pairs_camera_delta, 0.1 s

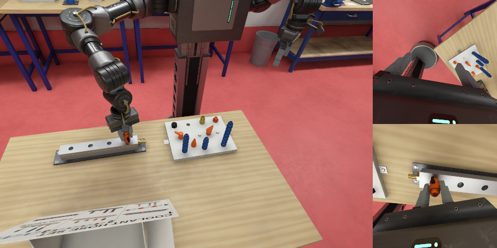R -245 49 829, -8 69 72, -82 37 -44, 25. L 398 -279 853, -8 69 72, -60 54 -59, 110. Base. Camera 729, 8 -69 -72

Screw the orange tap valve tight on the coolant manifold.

R: position x=+0 y=+0 z=+0 rotation rx=-2.3 ry=+20.3 rz=+21.2 grip=-25 | L: position x=+0 y=+0 z=+0 | base forward=+0 left=+0 turn_left=+0.0
